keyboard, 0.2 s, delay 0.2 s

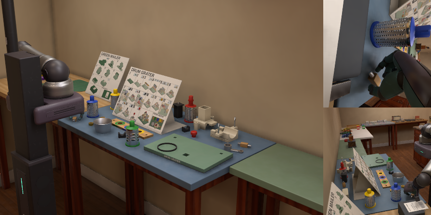R -488 863 2342, -8 81 -58, 99 13 5, 21, tips 15 22 124, 15 72 125, 6 43 74, -10 40 66, -21 39 60. Base. Camera 1759, 0 32 95, 100 0 0

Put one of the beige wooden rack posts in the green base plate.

> x8 thumb 0 1 0 index 0 -1 0
